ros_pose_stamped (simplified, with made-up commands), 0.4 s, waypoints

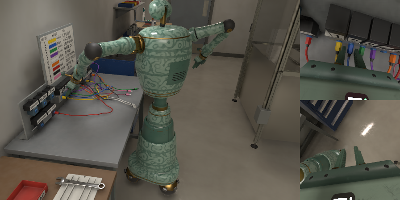R 106 -482 153, 49 0 -87, 1 -100 0, 26. L 260 617 108, 35 36 -86, 72 -70 0, 26. Base. Camera -1145 1042 827, 68 -56 -47, -61 -79 5
right_pose: {position: {x: 0.1056, y: -0.4822, z: 0.1527}, orientation: {x: -0.967, y: -0.004, z: -0.255, w: 0.001}}
right_gripper: {position: 0.0256}
left_pose: {position: {x: 0.2598, y: 0.6174, z: 0.1078}, orientation: {x: -0.889, y: -0.375, z: -0.241, w: 0.103}}
left_gripper: {position: 0.0255}
base: {forward: 0.0000, left: 0.0000, turn_left: 0.000}

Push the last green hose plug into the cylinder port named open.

right_pose: {position: {x: 0.1054, y: -0.4823, z: 0.1527}, orientation: {x: -0.967, y: -0.004, z: -0.255, w: 0.001}}
left_pose: {position: {x: 0.2331, y: 0.5875, z: 0.1432}, orientation: {x: -0.905, y: -0.349, z: -0.228, w: 0.089}}
